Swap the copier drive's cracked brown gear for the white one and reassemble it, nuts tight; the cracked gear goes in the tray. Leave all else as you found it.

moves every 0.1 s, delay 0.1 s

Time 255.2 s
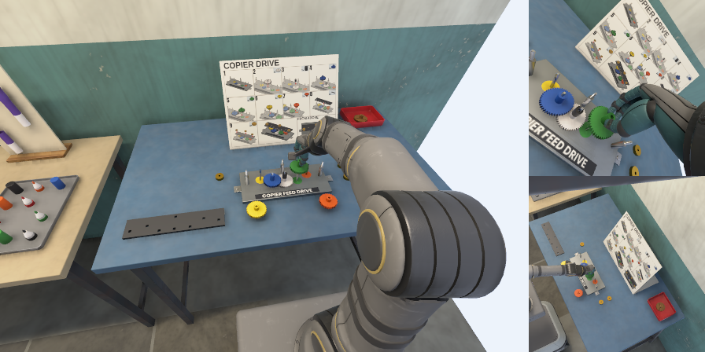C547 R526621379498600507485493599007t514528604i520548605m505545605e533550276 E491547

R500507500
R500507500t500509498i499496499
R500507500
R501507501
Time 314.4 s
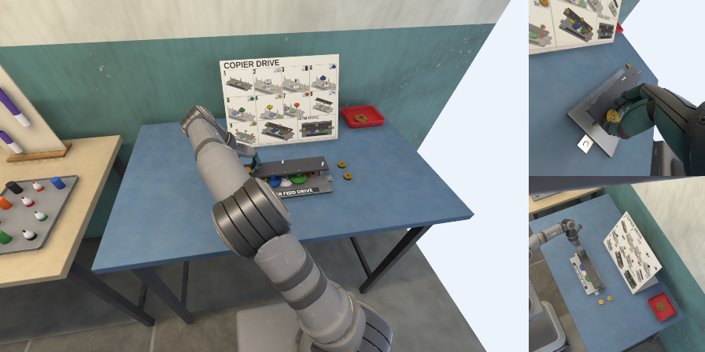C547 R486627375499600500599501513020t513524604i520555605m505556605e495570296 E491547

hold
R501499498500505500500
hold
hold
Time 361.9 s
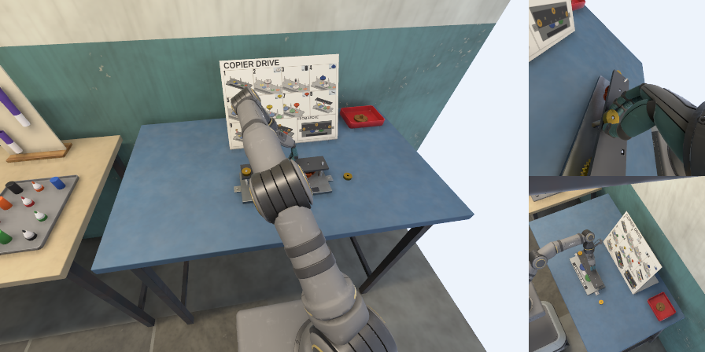C547 R514627386499600500599501489024t512521604i520557606m505557605e506574310 E491547

R501499499500427500500t500496500m500505500
R501499499500426500500m500503500
R501500500501427500500t500499500
R501499501501431501500
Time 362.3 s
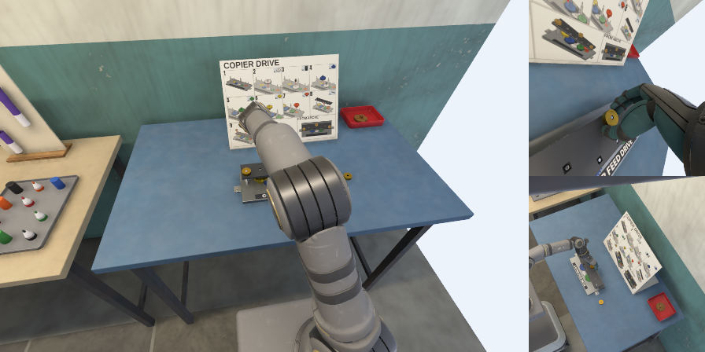C547 R514626386500600499577501564032t512517604i520562606m505561605e514559294 E491547

R501499502501435501500
R501499503501439501500e536494496
R501499503501442500500
R502499503501443500500e537503512
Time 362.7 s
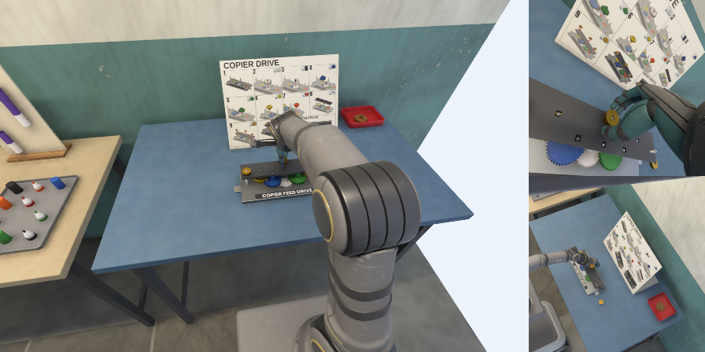C547 R514627386500600498511502599032t512517604i520562606m505561605e526553288 E491547

R501499502500440501500i500499499
R500499501500435502500
R500499501500430503500
R500499500500427503500
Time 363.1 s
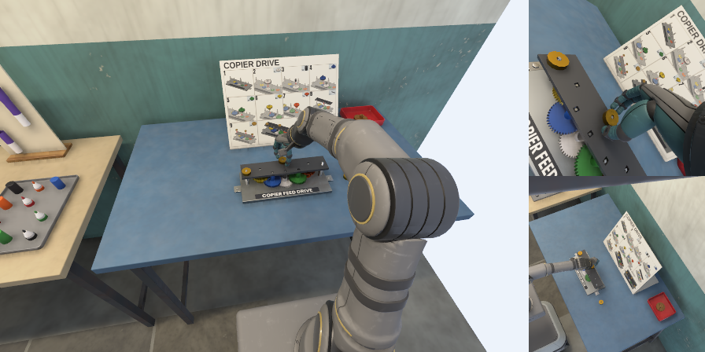C547 R514627386503600499446502584032t512517604i520561605m505561605e538555293 E491547

R501500501500427503500
R502500500499427503500
R501501500499428502500
R501501500499430501500
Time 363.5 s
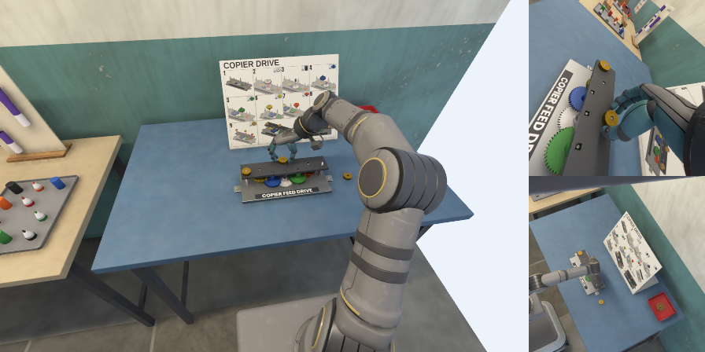C547 R514626386501600500402501518032t512517604i520561605m505561605e547566308 E491547

R500502500499448500500
R500502500499470500500
R500501499
hold
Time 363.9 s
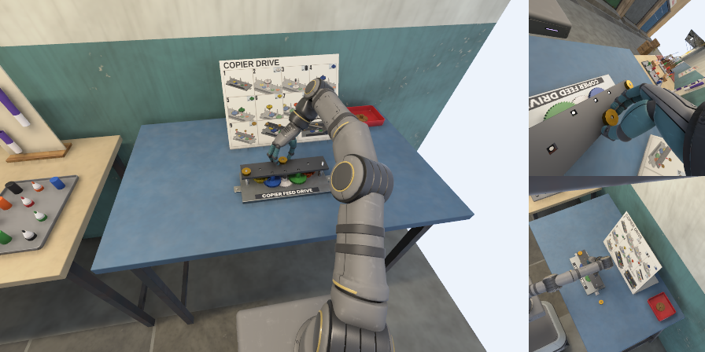C547 R514627386500600500411500454032t512517604i520561605m505561605e543584323 E491547

hold
hold
R501499500500501500500t500504500i500497500m500496500
R501499500500503500500t500505500i500496500m500495500
R501499500500506500500m500495500
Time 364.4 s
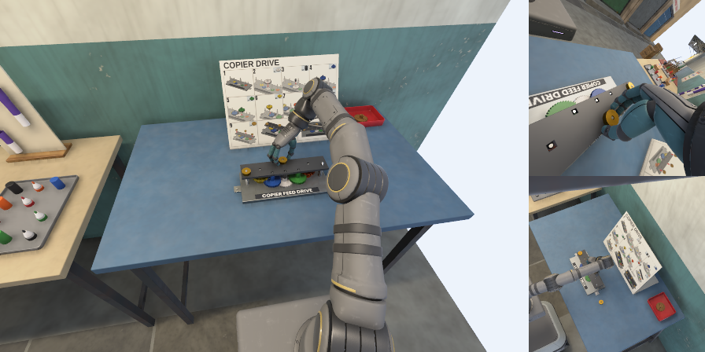C547 R514627386500600500412500453029t512519604i520560605m505559605e542585324 E491547

R500500499500510500500t500504500i500496500m500495500
R500500500500517500500t500499500
R500500500500525500500i500496500m501500500
R501499500500541500500t501505499i499500500m500499499
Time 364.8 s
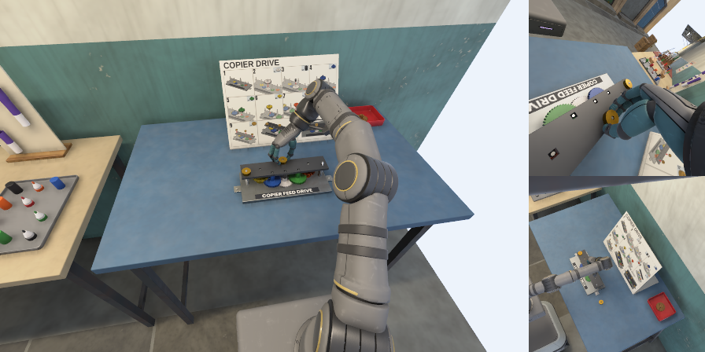C547 R514627386500600499407500464023t512520605i520556605m505555606e544581322 E491547

R502499499500557500500t502514497i499497499m500495498
R501498499500568500500t502516496i499496499m499493498
R500499499500572500500
R499499500500573500500i500495498m500492497
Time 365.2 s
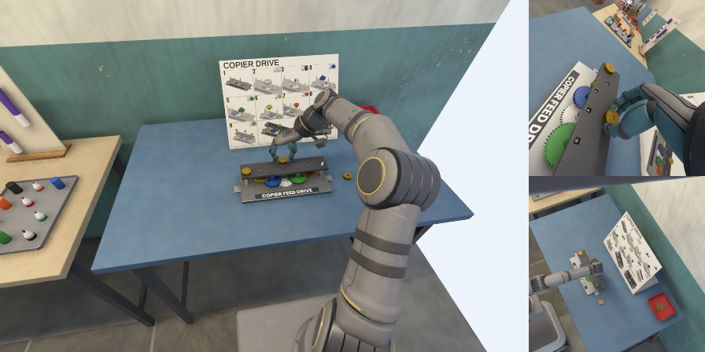C547 R514627386500600499403500526021t512522604i520556605m505556605e547567309 E491547

R499499501500573500500t502515496i499494498
R499498502501568499500t503517495i499493498m500491496
R499498502501562499500t503518494m499490496
R499498502501552500500
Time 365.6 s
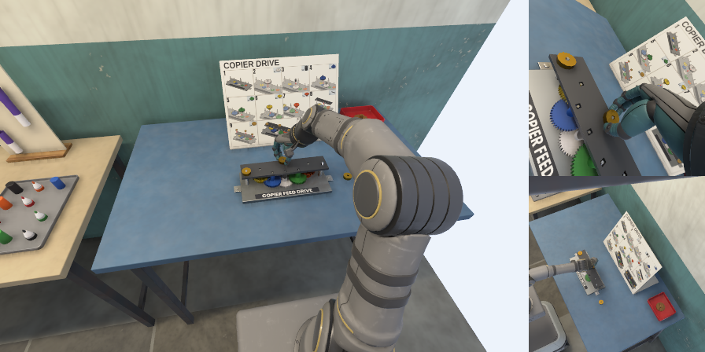C547 R514627386500600499452501588020t512523604i520555605m506555605e539555293 E491547

R499498502501540500500e476496489
R499498502501529500500
R499498502501522499500
R500498501500519499500
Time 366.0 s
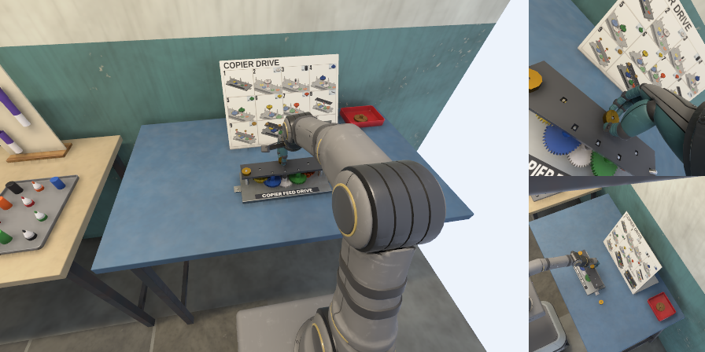C547 R514627387499600499496501600020t512522604i520555605m505555605e531553288 E491547

R500498501500518499500e487501500
R500498501500518499500
R500498501500519499500t501515496i499495499m500492497
R500499500500529500500t501513497i500496499m500493498
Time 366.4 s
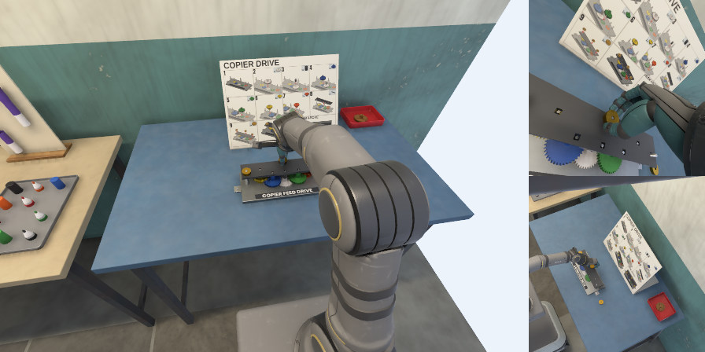C547 R514627386500600500517500599020t513523604i520555605m505555605e527553288 E491547

R500500500500546500500t501512497m500494498
R500500499500562500500
R500500500500571499500t501514496m500492496
R500500500500573499500t502516495i499494498m500491496
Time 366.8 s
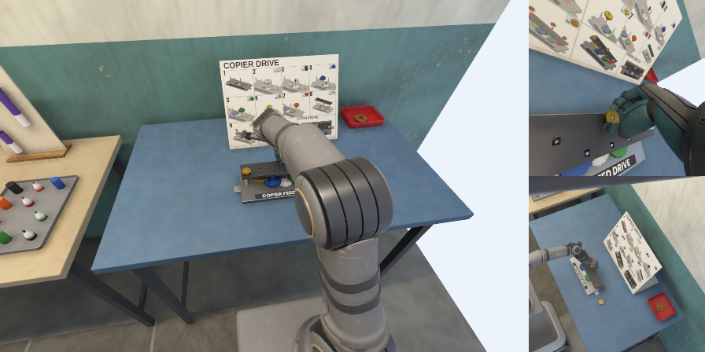C547 R514627386499600500564501577020t512523604i520555605m505556606e521555291 E491547

R500500500500574499500t502517495i498493498m500490496
R500500500499573499500
R501500500499573499500
R500500499499558500500
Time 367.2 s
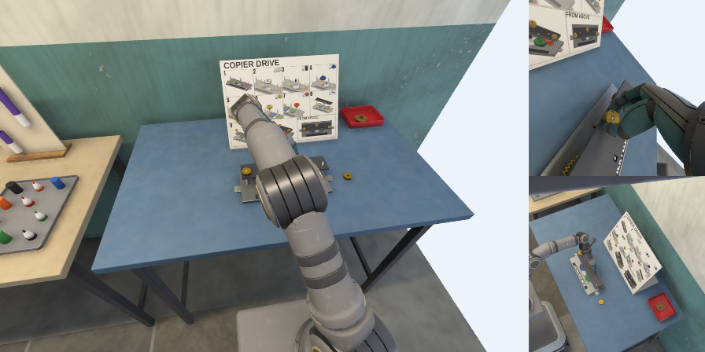C547 R514627387500600501600500504020t512523604i520555605m505556605e509567305 E491547

R500500498499536500500
hold
Rt502514496i500494499m500491497
Rt501512496i500495498m500492497
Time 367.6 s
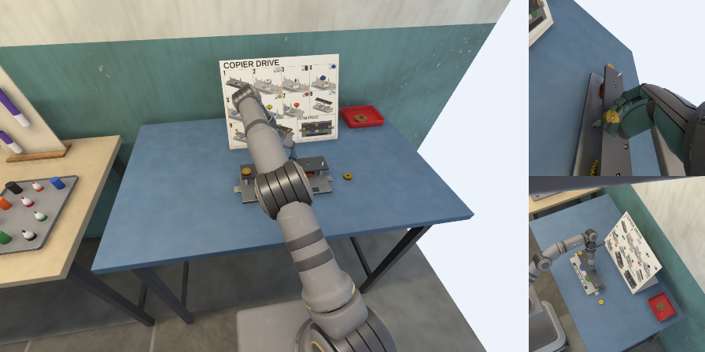C547 R514627386500600500593500463020t513523604i520555605m505556605e508582317 E491547

Rt501514496i499494498
Rt500511497i499496499m499494498
R501500500500497500500t500503499i500499500m500498499
R501500500500492500500t500499500i500501500m500501500
R500500500500482500500t500499500i500501500m500501500
R500499500500470501500t500498500i500502500m500502500
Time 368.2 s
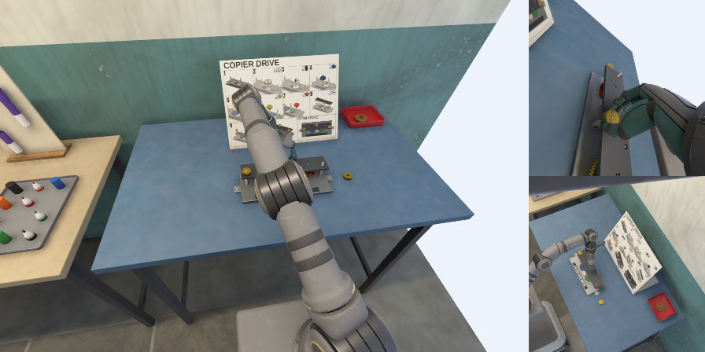C547 R514627386500600500594500466022t513521604i521556605m506556605e508581317 E491547

R500499500500454501500t500498500i500503500m500503500
R500499499500440500500t500496500i500505500m500505500
R501499498500431500500i500504500
R501499498500428500500m500502500
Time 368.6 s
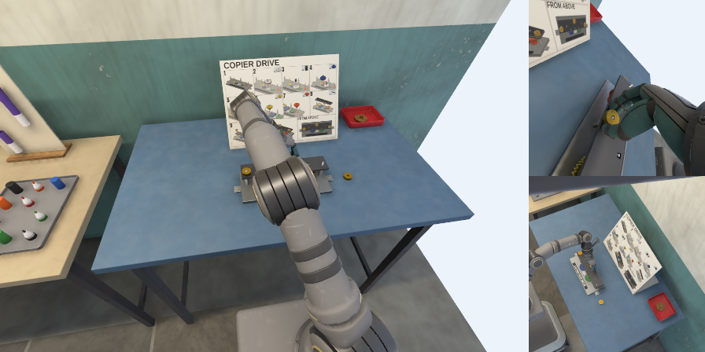C547 R514627387500600500600500509028t513519604i520559605m506560605e508569306 E491547

R501499499500427500500
R501499501500428500500
R501499502500431501500
R501499502500435501500e537488486
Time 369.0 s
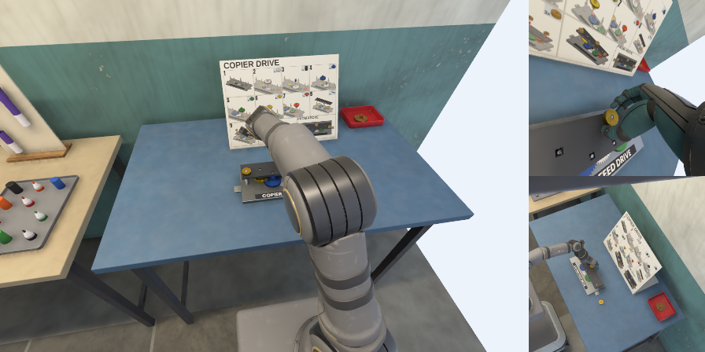C547 R514627386500600499568501573033t513517604i521562605m506562606e519556292 E491547

R502499503501439501500
R502498503501442501500e537499503
R501498503501443501500
R501499502501439501500
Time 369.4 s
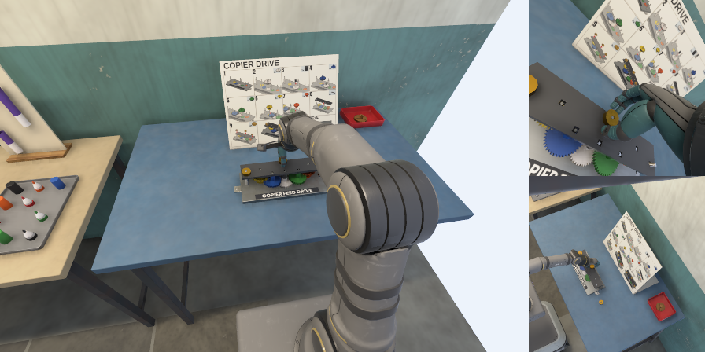C547 R514627386501600499493501600033t513517604i521562605m506562606e530553288 E491547

R500499501501434502500
R500499500500430503500
R500499500500428503500
R501499500499427503500
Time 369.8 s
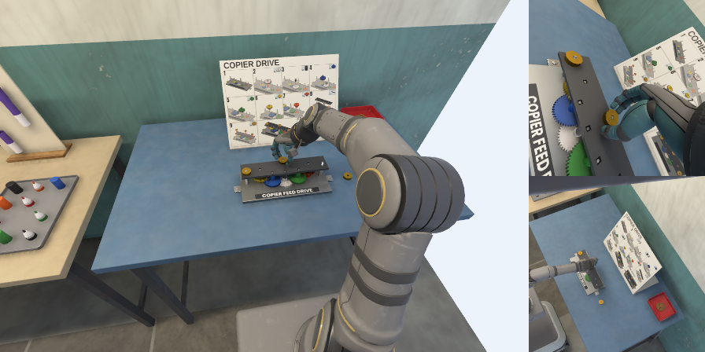C547 R514626386502600500429502570033t513517604i521562605m506562606e541556296 E491547

R502500501499427502500
R501501501499428501500
R500502501499431501500
R500502500499450501500
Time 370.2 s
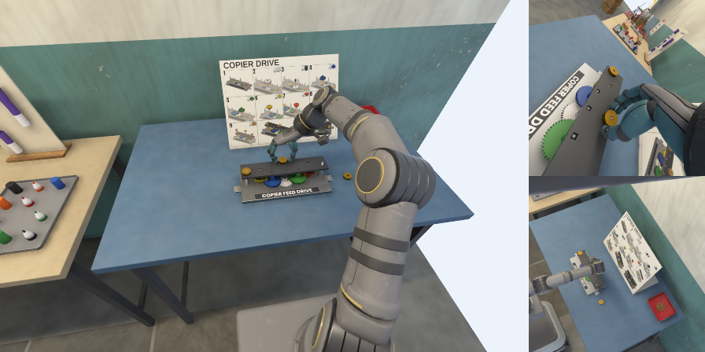C547 R514626386501600501400501495033t513517604i521562605m506562606e548571313 E491547

R501502499499472500500
hold
hold
hold
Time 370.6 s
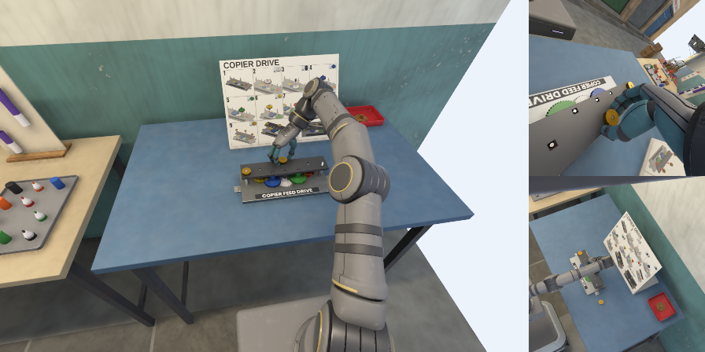C547 R514627386500600500412500452033t513517604i521562605m506562606e543584324 E491547

hold
R500499500500501500500t500505500i499496500m500494499
R500499500500503501500
R500499500500506501500i500496500m500495500
R500500500500510500500t500504500i500496500m500496500
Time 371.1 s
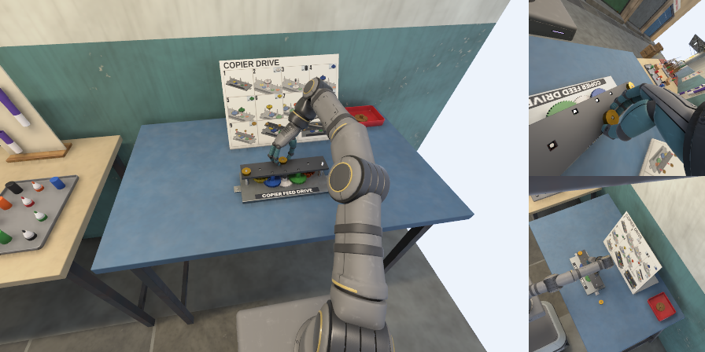C547 R514627386500600500412500453026t513520604i520559605m506558605e543584324 E491547

R500499500500517500500t500499500i500496500m500501500
R501500500500526500500i500496500m500501500
R501499499500542500500t500507499i500499500m500496499
R501499499500556500500t501513497i499496499m500493498
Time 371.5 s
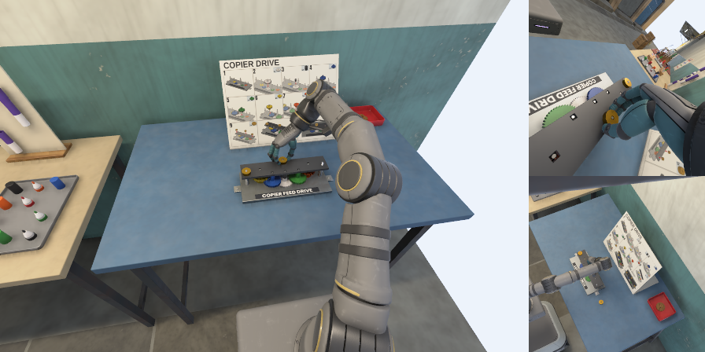C547 R514627386500600500405500468024t513520605i520556605m506557605e546579320 E491547

R500499499500567500500
R500499499500572500500t502512497i499495498
R499498500500574500500t503514496i499494498m499493498
R499498501500573500500t504516495i499493498m499493497
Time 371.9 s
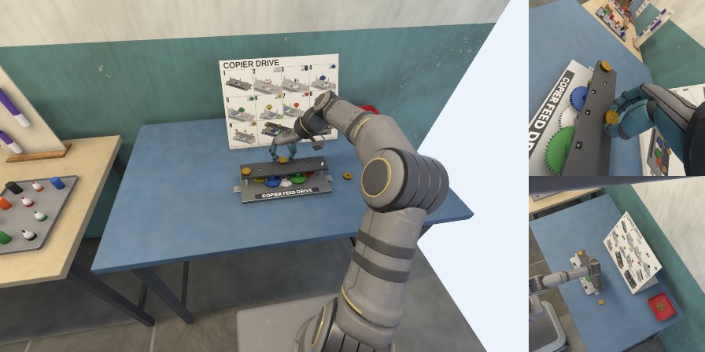C547 R514627386500600500406500535021t511522604i520555605m506555605e547563304 E491547

R499498501500568500500t505517495m499492497
R499498501500563500500i499492498
R499498501501558500500
R498498501501557500500e466496488
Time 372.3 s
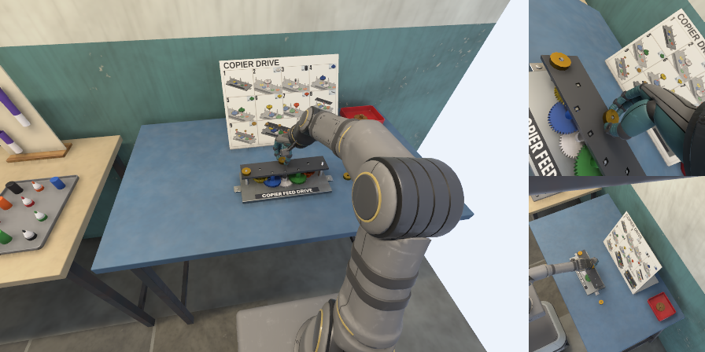C547 R514627386500600498460502591020t512523604i520556605m505555605e537554291 E491547

R498499501501556500500
R498499500501561499500
R499499500500566499500
R499499500500571498500
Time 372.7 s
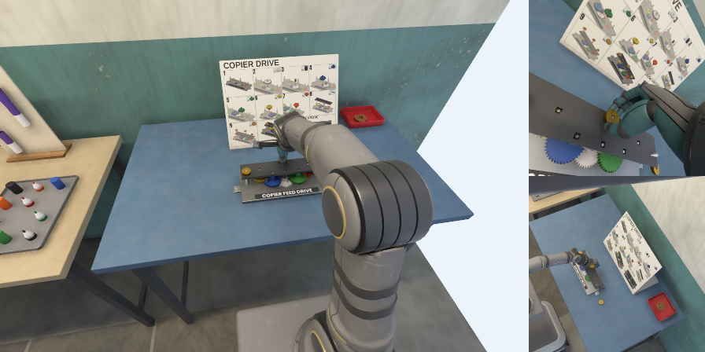C547 R514627386498600498523502597019t512523604i520556605m505555605e526553289 E491547

R499499500500573498500
R499499500500574497500
R499500501500574498500
R499499501500574498500
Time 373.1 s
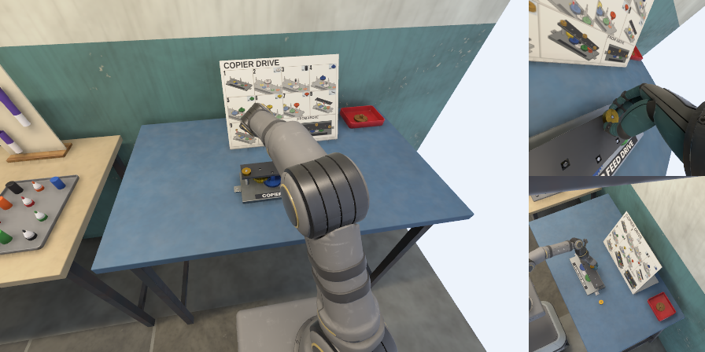C547 R514627386498600499586502551019t513523604i520556605m505554605e516560298 E491547

R500499501499572499500
R500500500499554499500
R500500500499532499500
hold
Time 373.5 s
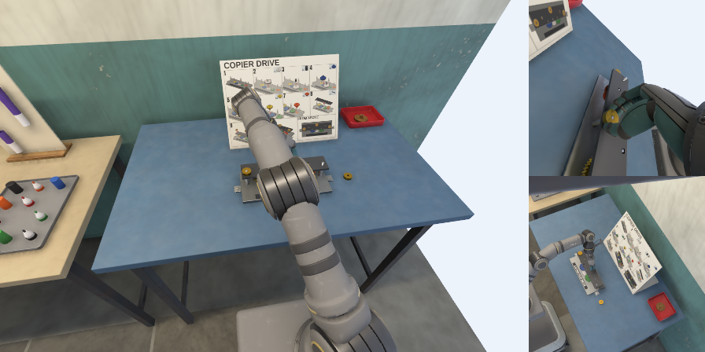C547 R514627386499600500596501473019t512523604i520555605m505554605e509578315 E491547

hold
hold
Rt503515496m500494498
R500499500500498500500t502508498i499496499m500497499
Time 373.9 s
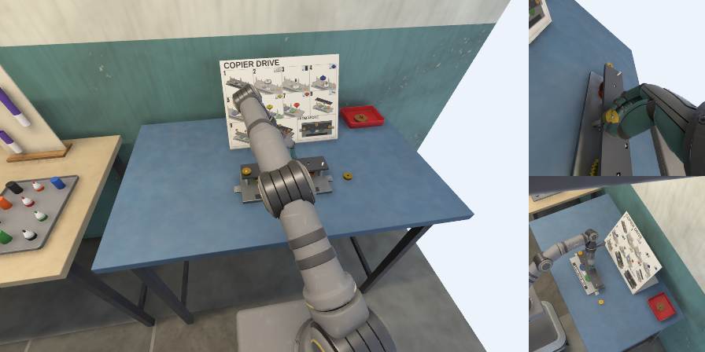C547 R514627386500600500593500463019t512523604i520556605m505554605e509582318 E491547

R500499500500496500500t500501500i500499500m500499500
R500499500500490500500t500499500i500501500m500501500
R500499500500481500500t500499500i500501500m500501500
R500499500500467500500t500498500i500502500m500502500
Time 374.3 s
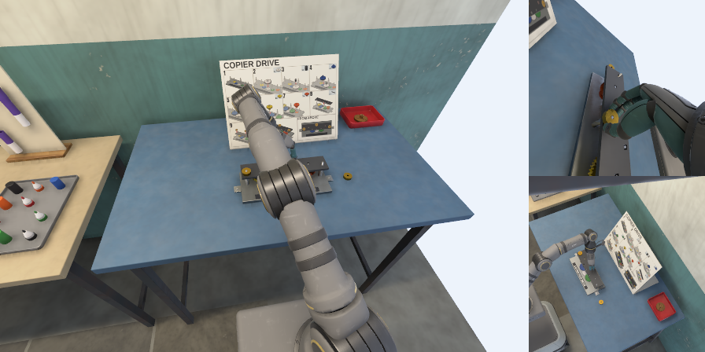C547 R514627386500600500595500469023t512522604i520557605m504556605e509580317 E491547

R500499500500451500500t500498500i500502500m500502500
R500499499500438500500t500496500i500504500m500504500
R500499499500430500500i500503500m500504499
R501499499500427501500
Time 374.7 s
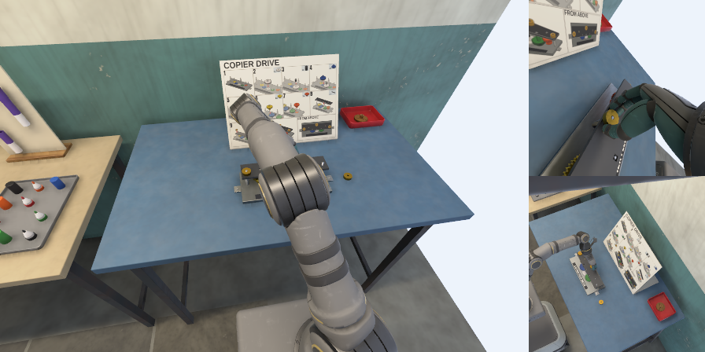C547 R514627386500600500597500523029t512519604i520561606m504559605e510568306 E491547

R501499499500427501500m501502500
R502499500500428501500
R501499501501432501500
R502499503501436500500t501500500e534490487
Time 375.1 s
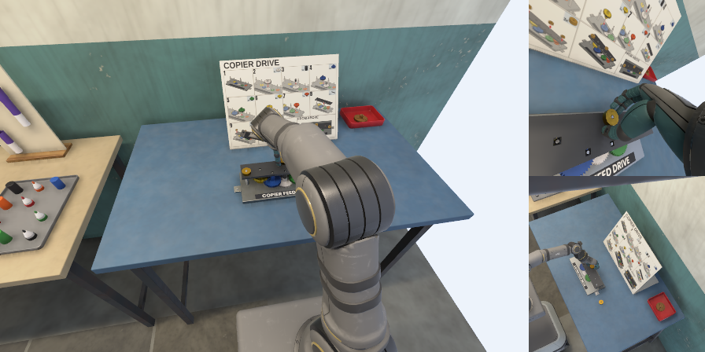C547 R514626386500600499549501587032t512517604i520562606m505562605e521555291 E491547

R501499503501440500500
R502499503501444500500e534500505
R501499502501444501500
R501499502500440502500
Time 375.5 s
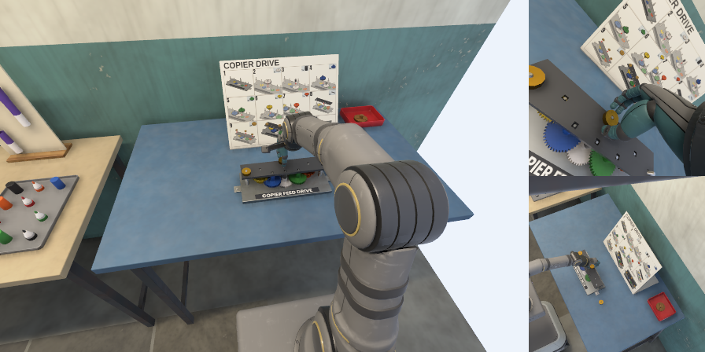C547 R514627386502600499482501598032t513517604i520562606m505562605e531553288 E491547

R500499501500435502500
R500499501500430503500
R500499500500428503500
R501500501500426503500
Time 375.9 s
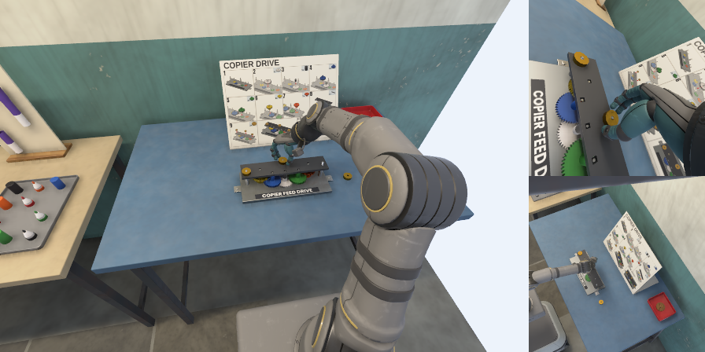C547 R514627386502600500421502561032t513517604i520562606m505562605e543557296 E491547

R501500501499426502500
R501501501499427501500
R501502500499433500500
R501502499499453500500
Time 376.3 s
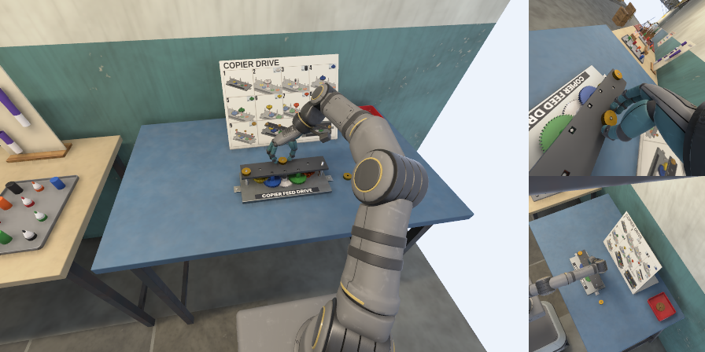C547 R514626386500600501402500482032t513517604i520562606m505562605e549572314 E491547

hold
hold
hold
R500500500500500500500
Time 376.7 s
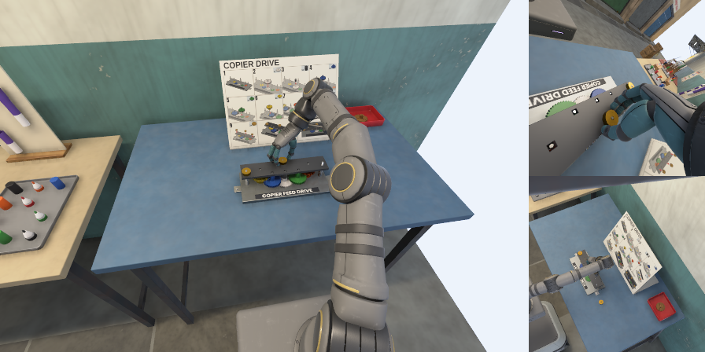C547 R514627386500600500412500453032t513517604i520562606m505562605e544585324 E491547

hold
Ri500499500
Rt500505500i500494500m500495500
R500500500500501500500
R500500500500504500500i500494500m500495500
R501500500500508500500t500499500i500496500m500495500
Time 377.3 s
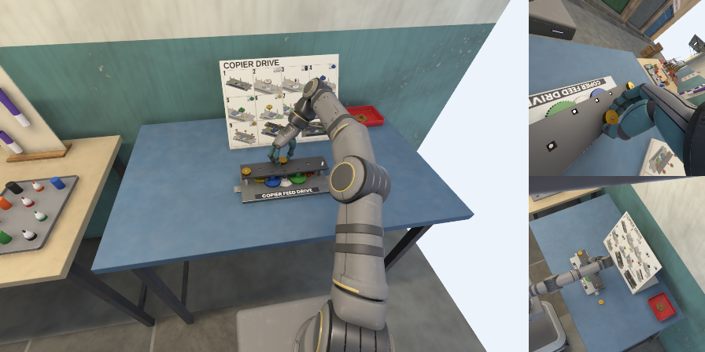C547 R514627386500600500412500453024t513520604i520557606m505558605e543585324 E491547

R501499500500514500500t500503499m500499499
R501499500500521500500t501511497i499495498m500497498
R501499500500535500500t502518495i498492497m500494497
R501499499500551501500t502513497i498494498m500496499
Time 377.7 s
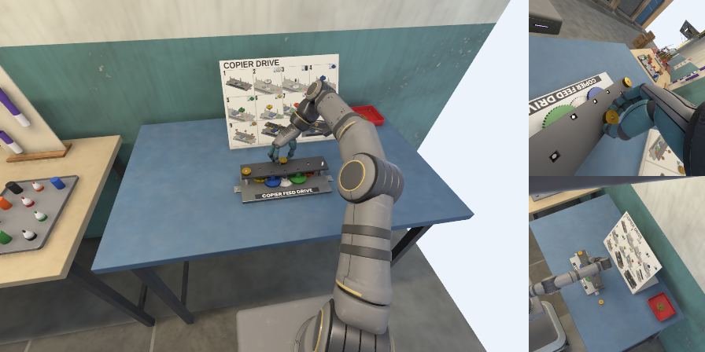C547 R514627386500600500405500468021t512522604i521555605m505556604e546580321 E491547

R500498499500564501500i499493498m500496499
R500498499500571500500
R499498499500573500500t503514497i499492498m499495499
R498498500500574500500t504516496i498491498m499494498
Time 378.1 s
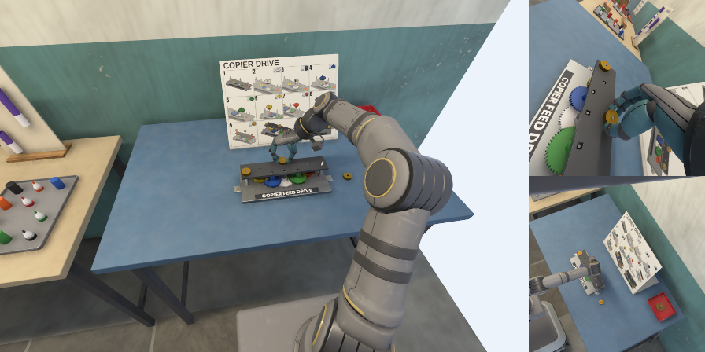C547 R514627386500600499407500537020t511522604i521555605m506555604e549565306 E491547

R498498501500570500500t504518495i498491497m500493498
R499498502500564500500i498490497
R499498502501558500500
R499498501501555500500e467494485
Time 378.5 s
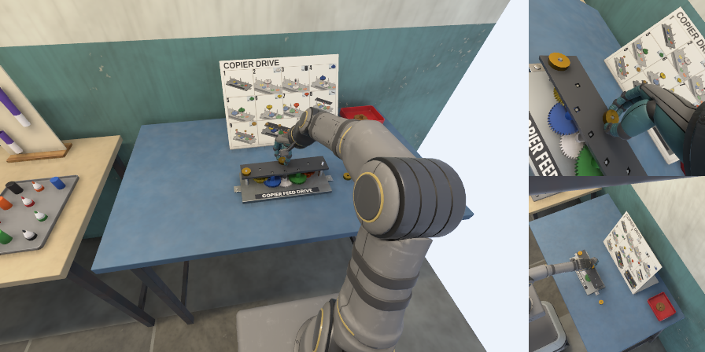C547 R514627387500600499461501592020t511523604i520555605m505555605e538554292 E491547

R499498501501555500500
R499499500500558500500e466502499
R499499500500563499500
R499499500500569498500
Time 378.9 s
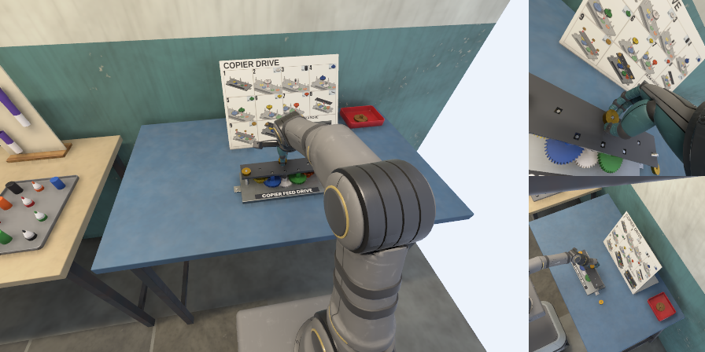C547 R514627386498600499523502597020t511523604i520555605m506555605e528553288 E491547

R499499500500572497500
R499499500500574497500
R499500500500574498500t505517494m499493497
R499500500500573498500
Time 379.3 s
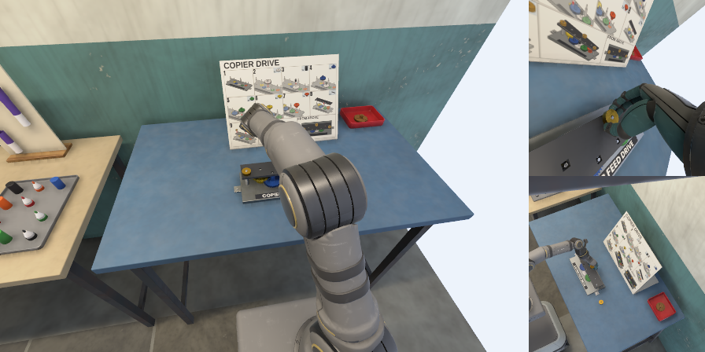C547 R514627386498600500586501550020t512523604i520555605m506555605e517559296 E491547

R500500500500573499500
R500500500499564499500
R500500500499543499500
hold
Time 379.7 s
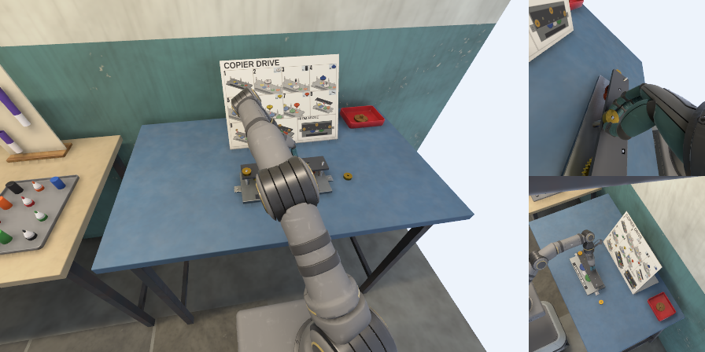C547 R514627386499600501596501474020t513523604i520555605m505554604e509575313 E491547

R500499499
hold
Rt503516496i499490497m500496499
Rt502512497i499492497m500498499
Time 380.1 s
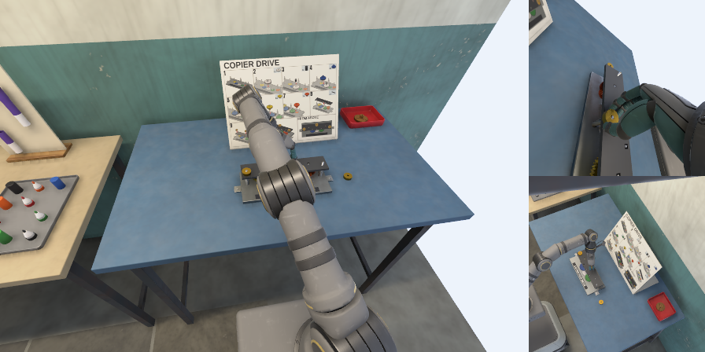C547 R514627386500600500593500464020t513523604i520555605m505554604e509581317 E491547

hold
R500499500i499492498
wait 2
R500499500500498500500t501510498i499493498
R501499500500493500500t500504499i499497499m500499500
R500499500500483500500t500499500i500501500m500501500
R500498500500472501500t500499500i500501500
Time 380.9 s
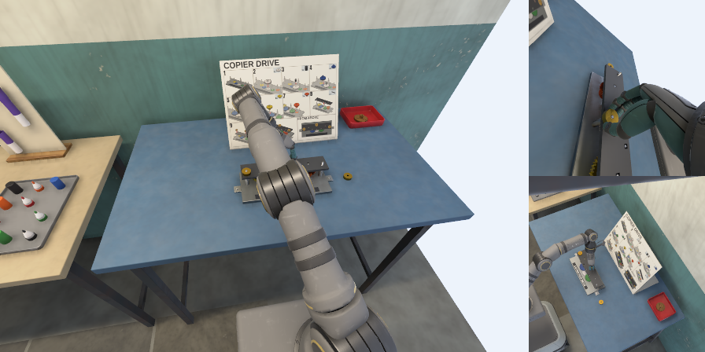C547 R514627386500600500594500466021t513522604i521556606m505555604e509581317 E491547

R500498500500456501500t500498500i500502500m500502500
R500498499500442500500t500498500i500502500m500502500
R500499499501432500500t500496500i500503500m500504500
R500499498501427500500
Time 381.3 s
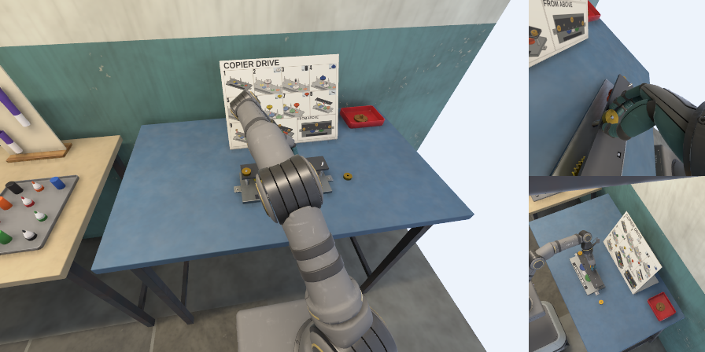C547 R514627386499600500600501507025t513520604i521558606m505558605e509569307 E491547

R501499499500426500500i500503500
R502499500500427500500
R501499502500431500500i499501499m501501500
R501499503501435501500t499500500e535489484
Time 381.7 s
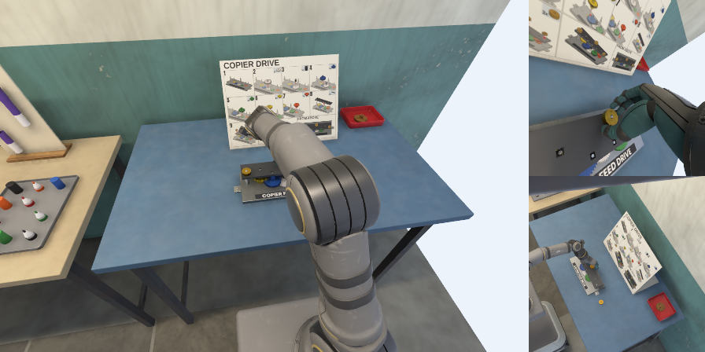C547 R514626386500600499562501579031t513517604i521562606m505561605e520556292 E491547

R501499503501439501500e535494494
R502499503501443501500
R502498503501444500500
R501499502501441501500e534508518
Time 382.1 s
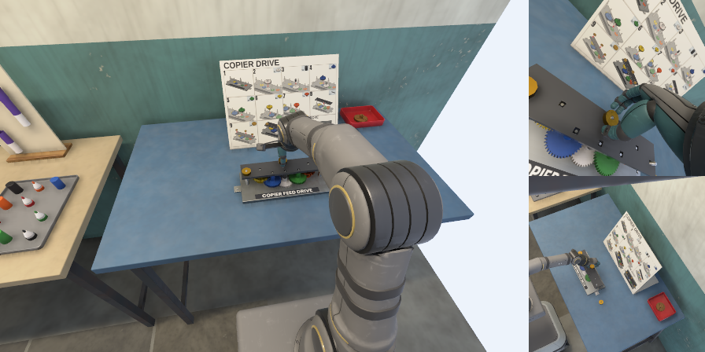C547 R514626386500600499502501600032t513517604i520562605m505561605e531553288 E491547

R500499501501436502500
R500499500500432503500
R500499500500429503500
R500500500500427502500
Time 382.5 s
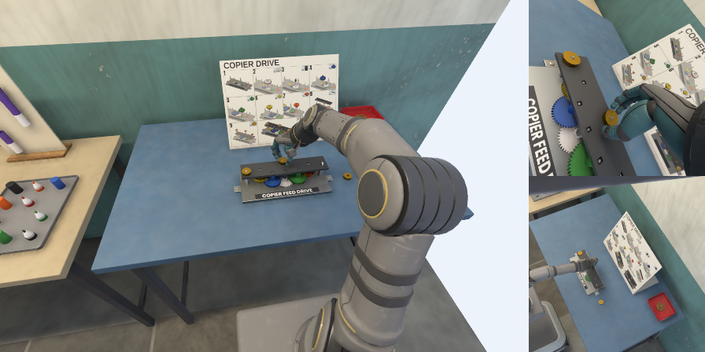C547 R514626386502600500432501573032t512517604i520562605m506562605e542556295 E491547

R501501501500426502500
R501501501499426501500
R501501500499428501500
R501502499499446500500
